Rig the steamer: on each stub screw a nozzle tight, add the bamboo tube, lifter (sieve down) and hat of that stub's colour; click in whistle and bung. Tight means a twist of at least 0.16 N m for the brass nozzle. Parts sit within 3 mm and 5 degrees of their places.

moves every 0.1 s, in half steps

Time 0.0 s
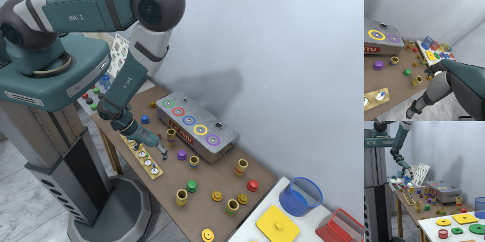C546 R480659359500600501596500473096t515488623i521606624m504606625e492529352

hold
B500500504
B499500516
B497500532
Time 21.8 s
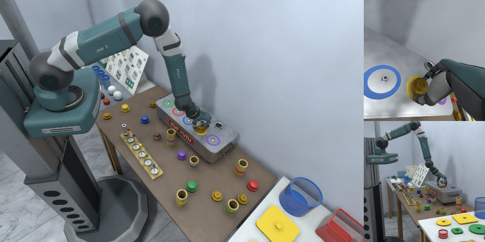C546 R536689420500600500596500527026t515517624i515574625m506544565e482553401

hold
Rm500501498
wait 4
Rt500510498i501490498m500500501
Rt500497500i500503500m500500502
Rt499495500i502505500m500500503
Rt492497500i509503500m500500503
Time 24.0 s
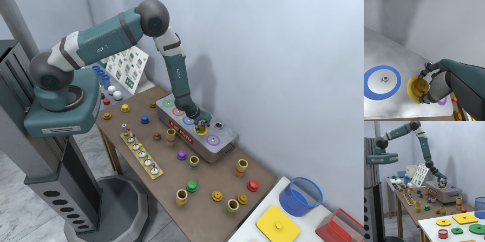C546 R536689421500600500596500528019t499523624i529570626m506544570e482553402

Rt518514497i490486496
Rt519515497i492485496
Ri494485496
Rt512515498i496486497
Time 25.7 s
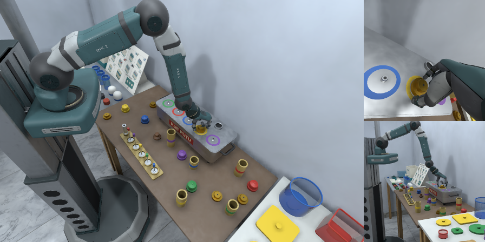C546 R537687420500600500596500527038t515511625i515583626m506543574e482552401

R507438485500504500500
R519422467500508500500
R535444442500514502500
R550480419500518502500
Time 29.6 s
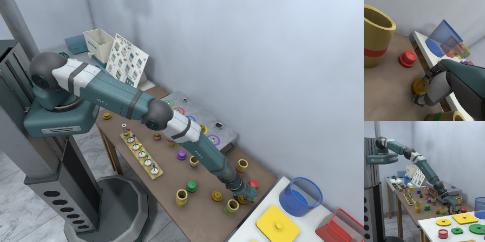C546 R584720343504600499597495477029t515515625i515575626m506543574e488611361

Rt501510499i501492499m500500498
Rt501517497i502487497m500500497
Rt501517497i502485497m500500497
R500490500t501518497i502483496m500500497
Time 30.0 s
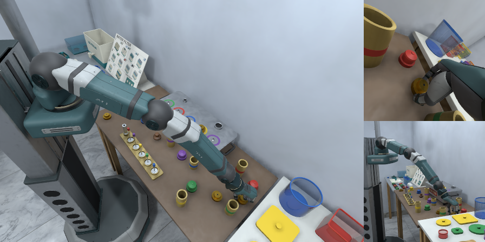C546 R583720343504600499597496477026t515517624i515574626m506543572e488611361

R500474500m500500497
R499446506m500500497
R493418515500498500500m500500497
R485404530500496500500
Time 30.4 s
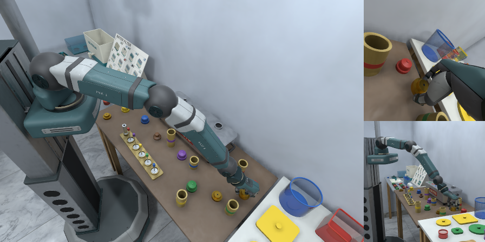C546 R582707345505600499597495478026t515517624i515573625m506544568e490597361

R476408546500494500500m500500497
R466420562500490500500
R461434578500488502500m500500497
R457448587502488502500
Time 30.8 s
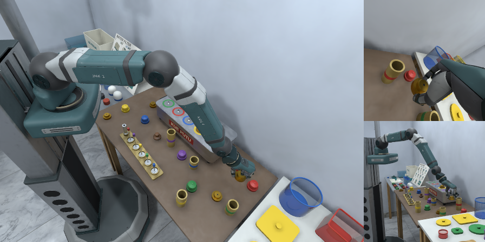C546 R576693356505600499599494484026t515517624i515573625m506544565e490573367

R454460592502486502500
R451470596500484502500m500501499
R450476598500484500500
R450478598500484500500
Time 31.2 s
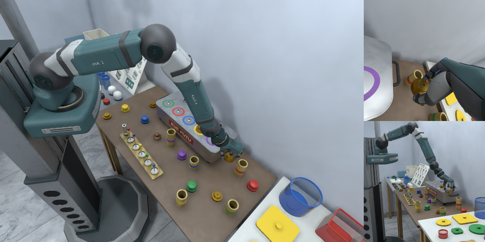C546 R566686376505600500600495495027t515517624i515573625m506544563e488560376

R450480598500482502500
R450482598500482502500
R450486598502482500500
R458494583502484500500
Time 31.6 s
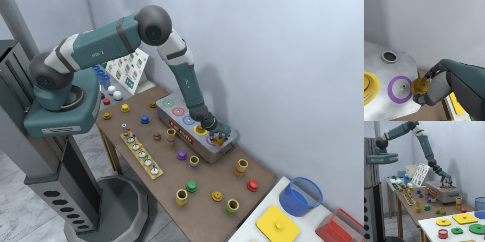C546 R555682396505600500600495508027t515517624i515573625m506544563e485553387

R471506557500490500500
R485510532500494502500
hold
R499500504
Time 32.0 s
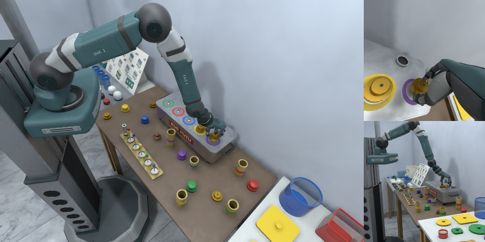C546 R551684404505600501599495514027t515517624i515573625m506544563e484552391

hold
hold
R500504502
R500510502
R500512500
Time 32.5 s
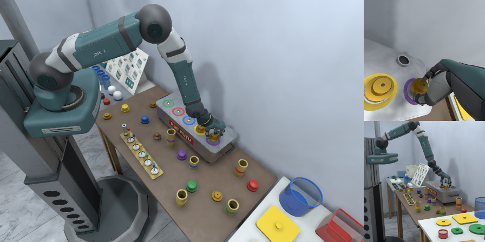C546 R551685404504600501599496514027t515517624i515573625m506544563e485553391

R500512500500500498500
R500514500
R500512500
R500506500t503518497m500501499
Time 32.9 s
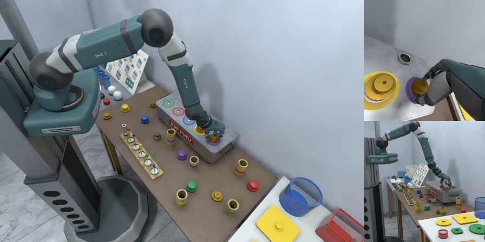C546 R551688404505600501599495514027t514517624i515573625m506544563e486556391

hold
hold
Rt502509499i501492499
R500500500500500502500t499500500i500500501m500499501
R502500500499500506500t500498500i500502500
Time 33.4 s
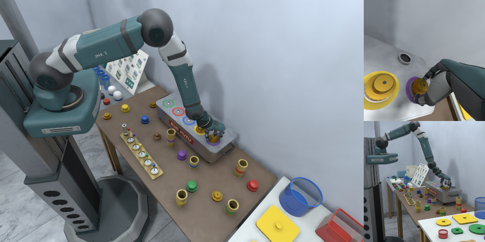C546 R551688404504600501599496514029t514516625i515574626m506545563e486556391

R502502500498500510500t500496500i500504500
R500502500t500491500i500511499m500499503
R494500499t501491500m500500506
R488500497t501496500m500499507
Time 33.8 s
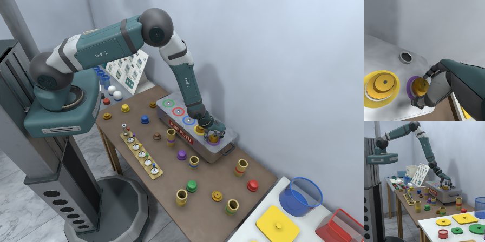C546 R550688404500600500599500514042t515507625i515584625m506544567e486555391

R487502495i500502500m500500506
R485506483500504500500m500500505
R482506470500506500500t500501500
R472504469500506500500i500499500m500500502
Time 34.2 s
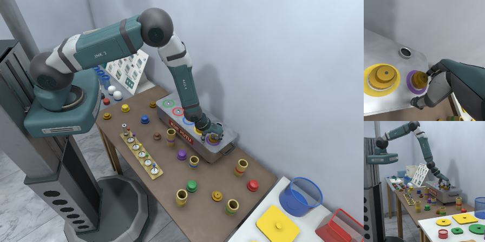C546 R547689400500600500599500511043t515508625i515588625m506544573e486555390

R460500477
R453500490i501495501m500500501
R452500504500498502500i502491501
R460500524500494502500i504490501
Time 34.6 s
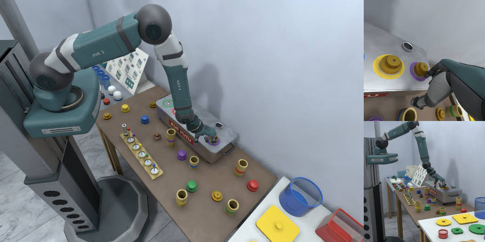C546 R539689397500600500600500509043t515508625i512590625m506544574e485552388

R473500541500490500500i505491501
R491502549500490500500i504497500
R508504547500490500500i503502500
R523502536500492502500i501506500
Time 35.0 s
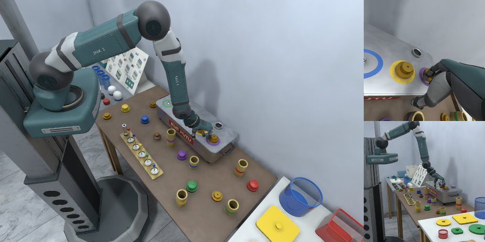C546 R537689406500600500599500516036t515509625i517576625m506544574e484552392

R534502524i500508501
R541502511i499511501
R544502495500502500500i499514501
R540500478500506498500i498514500
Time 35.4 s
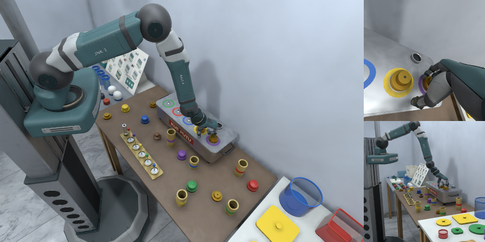C546 R543689409500600500598500517038t515509625i520580626m506544574e485554394

R529500461500508500500i497511499
R509500457500508500500i497504499
R494500460500508500500i497499499
R479500465500508500500i497495500
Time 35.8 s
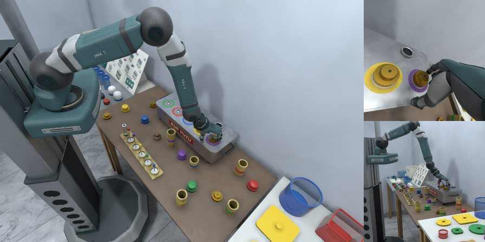C546 R546689401500600500599500512046t515508625i517595625m506544574e485554390

R469500473i496492500
R459500489i498490500
R458500507500498500500i500488501
R464500523500494500500i502488501
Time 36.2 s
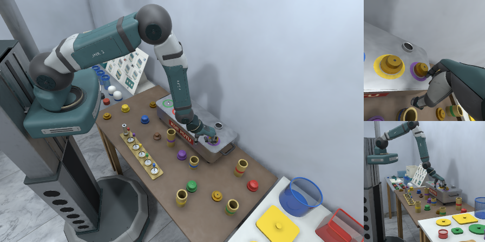C546 R538689397500600501600500509043t515508625i512589624m506544574e485552388

R475500540500490500500i503488501
R491502551498488500500
R508502549500490502500i502501500
R523502536500492502500i502505501
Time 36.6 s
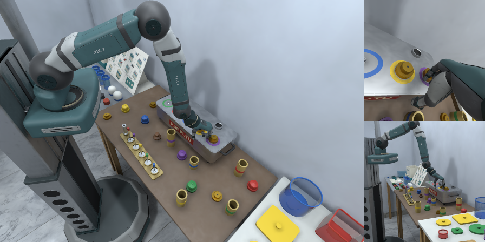C546 R536689405500600500599500515036t515508625i515575625m506544574e484552392

R533502526i501508501
R541502511i500512501
R546502497500502500500i499516501
R541502478500506500500i498519500
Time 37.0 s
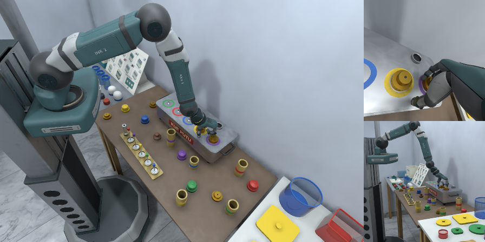C546 R544689409500600500599500517038t515509625i519580626m506544574e484554394

R531502460500510500500i495519499
R510502453500510500500
R492500459500508500500
R478500469500506500500i498497500
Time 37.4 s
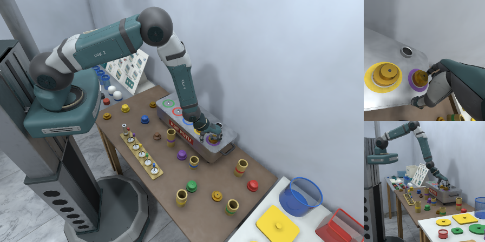C546 R546689401500600500599500511046t515509625i515595624m506544574e485554390

R472500476500504500500i499494501
R479500485i500491501
Ri501489502
R498500502i502489501
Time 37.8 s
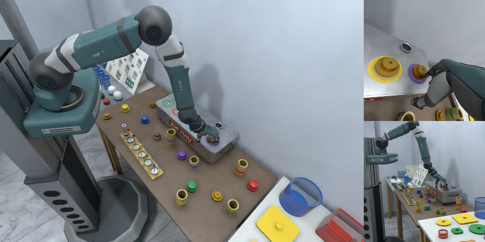C546 R542689397500600500600500509044t515508625i512591625m506544574e485553388

Ri502490501
Ri503490501
Ri503491501
hold
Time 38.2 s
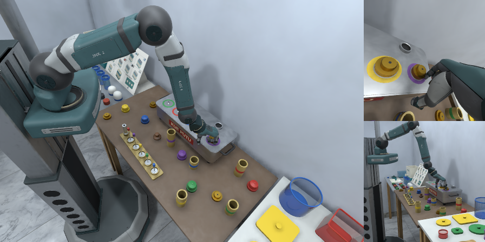C546 R542689397500600500600500509041t515508625i513585625m506544574e485553388

R497500505i504494500
R484500509
R470502514500496500500i504496500
R468502526500494500500i503498500
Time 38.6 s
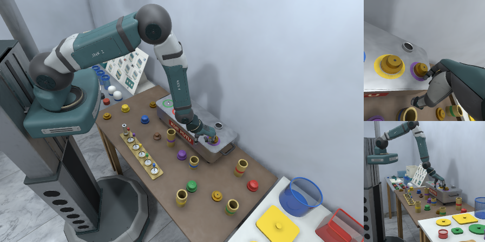C546 R538689398500600501600500510038t515509625i515579625m506544574e485552388

R476500536500492500500i503501501
R491500541500490500500i502504501
R504502540500490500500i501506501
R519502535500492500500i500508500
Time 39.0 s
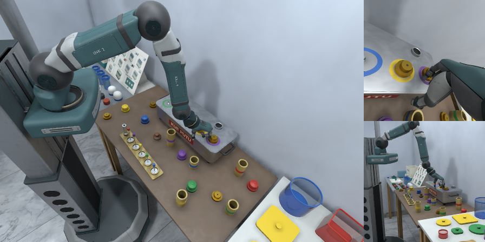C546 R536689404500600500599500515036t515509625i517576626m506544574e484552392

R530502531i500510500
R541500519i499513500
R546500504i499516500
R542500484500504500500i498517499
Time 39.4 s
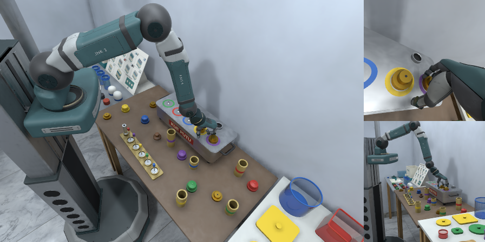C546 R543689408500600500599500517041t515509625i519585626m506544574e484554394

R535500471500506500500i497512498
R536498475500506500500i496507498
R540498486i497501499
R528500496500502500500i498495501
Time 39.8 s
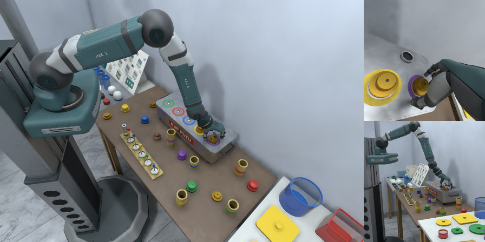C546 R551689404500600500599500514045t515508625i516593624m506544574e486556391

R510500500i499492501
hold
Ri500496500
hold
hold
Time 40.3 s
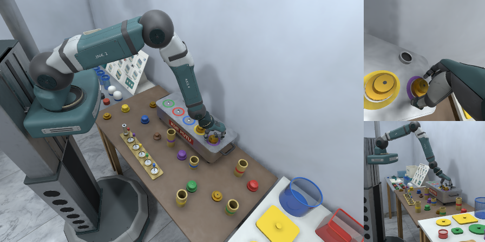C546 R551689404500600500599500514041t515508625i515585625m506544574e486557391

hold
R500502498
hold
R500500498
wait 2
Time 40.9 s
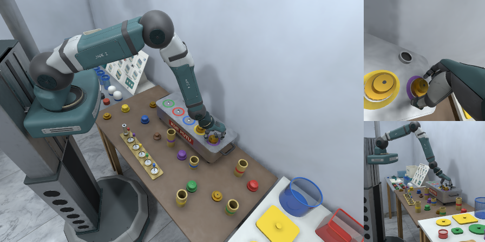C546 R551689404500600500599500514041t515508625i515585625m506544574e486557391

Rt500503500i500494500
hold
Rt500503500i500494500
Rt500503500i500495500
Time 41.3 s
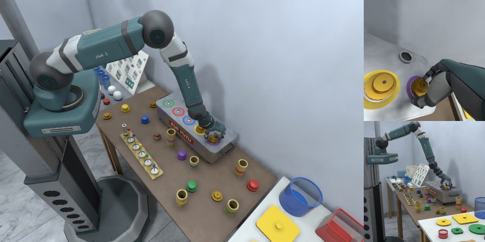C546 R551689404500600500599500514036t515511625i515580625m506544574e486557391

Rt500503500i500495500
Rt500503500i500495500
Rt500504500i500495500
Rt500504500i500496500
Rt500505500i500501500
Ri500495499m500500499
Rt500510498i501489498m500500497
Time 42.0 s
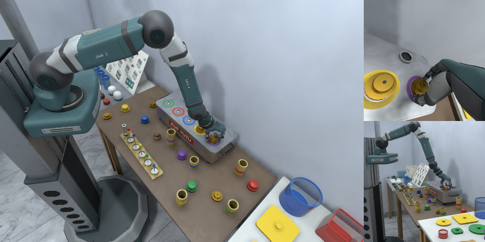C546 R551689404500600500599500514028t515516625i515574625m506544573e486557391

Rt501515498i502483497
Rt501515497m500500497
Rt502516498i502483497m500500497
Rm500500497
Rm500500497
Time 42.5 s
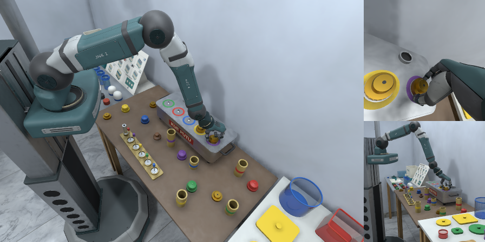C546 R551689404500600500599500514027t515516625i515573625m507544569e486557391

Rm500500497
hold
Rt502516497m500500497
hold
Rm500500497
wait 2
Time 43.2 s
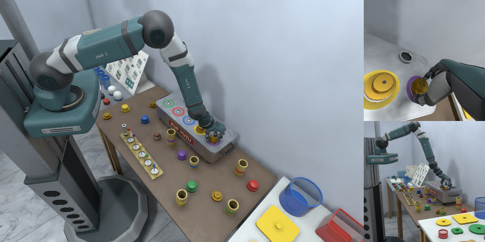C546 R551689404500600500599500514027t515517624i515573625m507544563e486557391

Rt501510499i501490498m500500502
Rt500497500i500503500m500500503
Rt498495500i501505500m500500504
Rt492497500i507503500m500500503
Rt485501500i514498500m500500503
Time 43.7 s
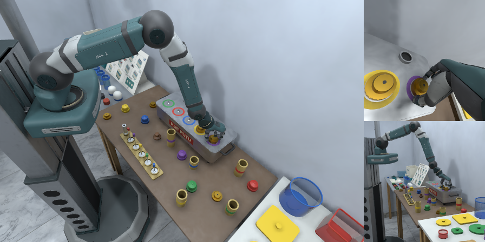C546 R551689404500600500599500514032t514513624i516576626m507544567e486557391

Rt482506500i518494500
Rt487508500i514492500m500500502
Rt496511500i505490499
Rt506516500i495485498
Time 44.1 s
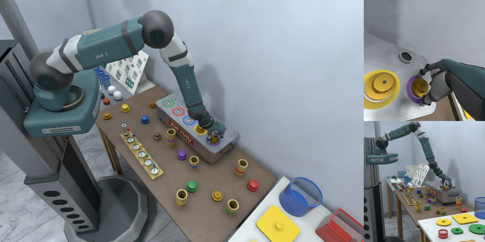C546 R551689404500600500599500514021t495520625i535569626m507544570e486557391

Rt511518499i491483496m500500501
Rt513512500i491486496
Rt514511500
Rt515511499i491487496
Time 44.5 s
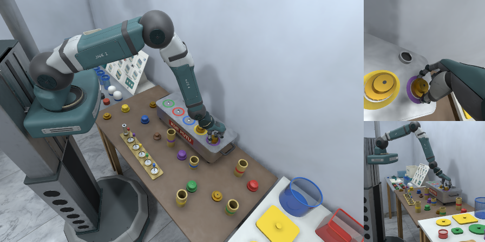C546 R551689404500600500599500514017t497523625i532567626m506544570e486557391

Rt516512498i490487495
Rt518512498i490487495m500500501
Rt518513497i490487495
Rt519515498i491486496
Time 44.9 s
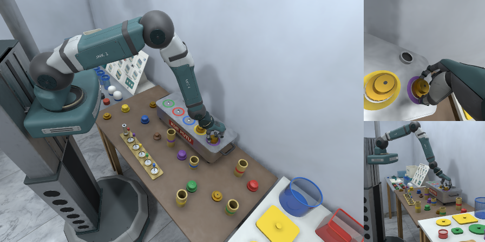C546 R551689405500600500599500514022t501520624i525570625m506544571e486557392

R499498494t519516497i492485496
Rt518517497
Rt514515498i497486497
Rt513506500i497495499
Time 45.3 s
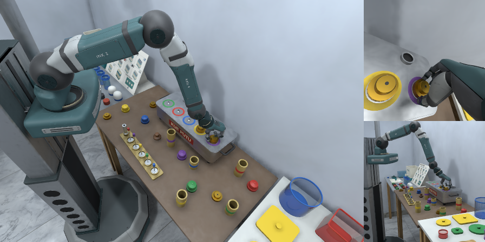C546 R551689405500600500599500515025t503518623i518571625m506544571e486557392

Rt514496501i496504500
Rt513495501i496506500
hold
Rt501498500i500502500
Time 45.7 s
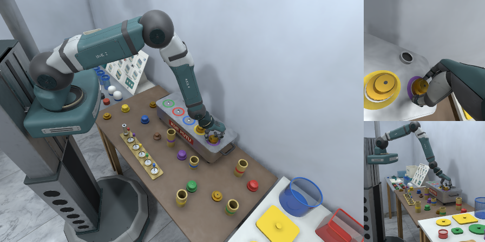C546 R551689404500600500599500514032t516513624i513577626m507544571e486557391

Rt499499500i502501500
Rt498499500
Rt500501500i500501500
Rt499501500i500502500m500500503
hold
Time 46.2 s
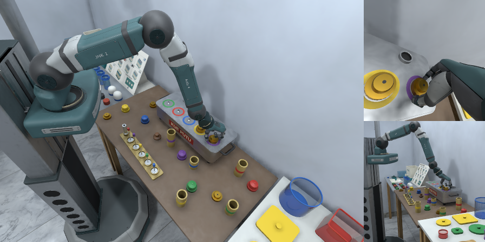C546 R551689404500600500599500513033t515513624i515579626m506544573e486557391

R500498500t499496500i500506500
R500484500t500496500
R499468494t500496500
R500466469500506500500
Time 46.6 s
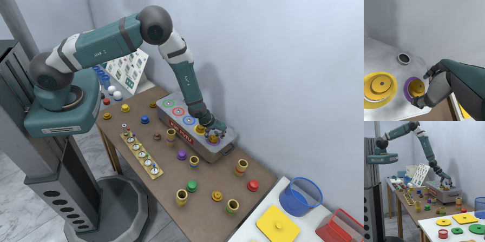C546 R551685403500600500599500513040t515509624i515584626m506544574e485554391

R502478441500512500500
R505502417500516500500
R504526403500518500500
R506538397500520500500
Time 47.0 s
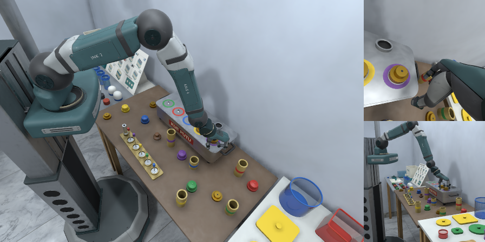C546 R552687385500600500600500501040t515509624i515584626m506544574e486553382

R506538397500520500500
R504538396500520500500
R504540396500520500500
R506542397500518500500
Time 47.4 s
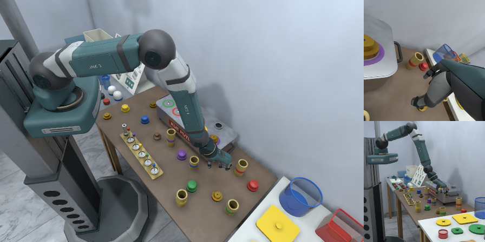C546 R553695364500600501599500486040t515509624i515584626m506544574e488561371

R505548401498518500500
R503558411498516498500
R501566427498514498500
R500560453500508500500
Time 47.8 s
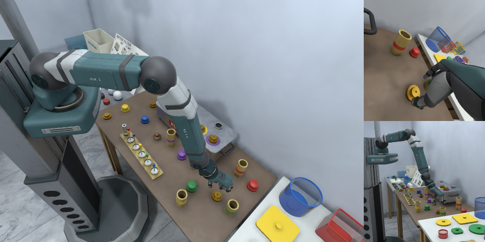C546 R554708347500600500597500475040t515509624i515584626m506544574e489574360

R501544478
R500522492
hold
hold
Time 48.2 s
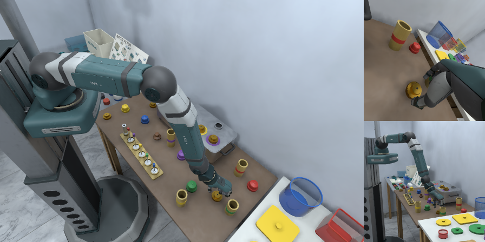C546 R554712345500600500597500474040t515509624i515584626m506544574e490580358

R500500500
R500504500t500506500i500496500
R500522500
R500540500
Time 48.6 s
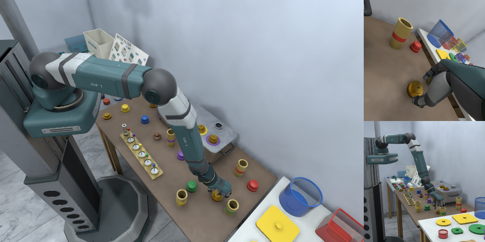C546 R554715345500600500597500474034t515513624i515581626m506544574e490581358

R502538500t500504500i500495500
R500528502t500503500i500495500
Rt500503500i500495500
R500504500t500498500i500494500
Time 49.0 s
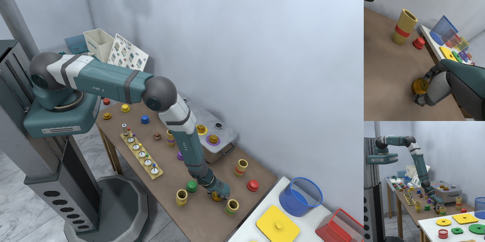C546 R554720345500600500597500474029t515516624i515577626m506544574e490587358

Ri500494500
Rt501503499i501496499
Rt501511499i501491498m500500498
Rt501517498i502486497m500500497
R500496500t501517498i502485497m500500497
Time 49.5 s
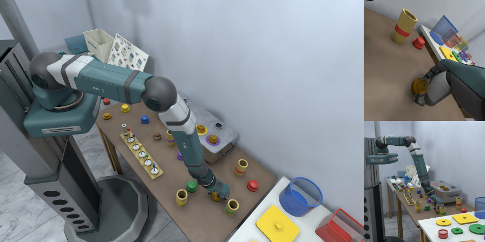C546 R554720345500600500597500474027t515517624i515573625m507544572e490588358

R500482500t501517497i502484496m500500497
R500462502i502483496m500500497
R498430508m500500497
R494408517500498500500m500500497
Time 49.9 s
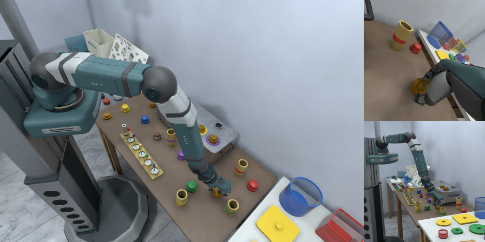C546 R554710347500600500597500475026t515517624i515573625m507544568e490580359

R489400532500494500500
R484404548500492500500m500500497
R478416565500488500500
R473428578500486500500m500500497
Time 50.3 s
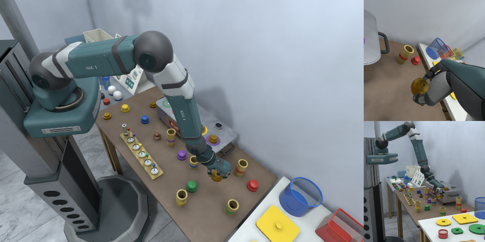C546 R550691358501600500598499482026t515517624i515573625m507544565e486560365

R469442587500484502500
R467454595500482502500
R466466599500480500500m500501499
R466474603500480500500
